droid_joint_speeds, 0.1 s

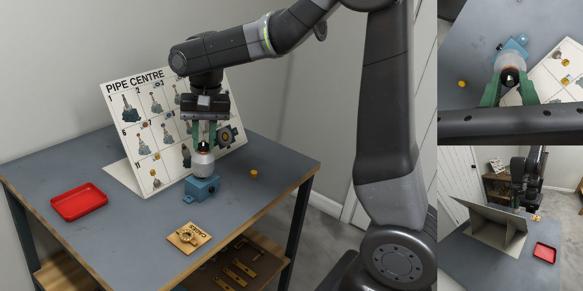R joints -9 27 86 0 67 -128, 529 5 152, 0 0 -100, 69 72 0, 26. Torso joints 419. Base. Camera 12 556 598, 56 -65 -51, -74 -67 5

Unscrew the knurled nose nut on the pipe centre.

[0.00, 0.00, 0.00, 0.00, 0.00, -1.99, 0.99, 0.000, 0.000, 0.000, 0.00]
